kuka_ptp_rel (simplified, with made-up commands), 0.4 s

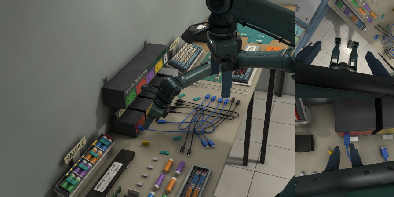R joints 75 41 -79 77 53 -71 58, 645 -296 70, 48 -16 -86, -32 -95 -1, 24. L joints 148 10 -126 59 -32 105 -142, 455 102 465, 0 0 -100, 0 -100 0, 110. Torso joints 327. Base. Camera 650 893 915, -1 -85 -52, -100 6 -7

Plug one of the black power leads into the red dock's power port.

R: PTP_REL {A1 -0.98, A2 7.86, A3 -1.16, A4 10.60, A5 8.61, A6 8.86, A7 -21.01}
R: GRIP(18.7)
L: PTP_REL {A1 -0.04, A2 0.04, A3 -0.02, A4 0.06, A5 -0.02, A6 -0.06, A7 -0.01}
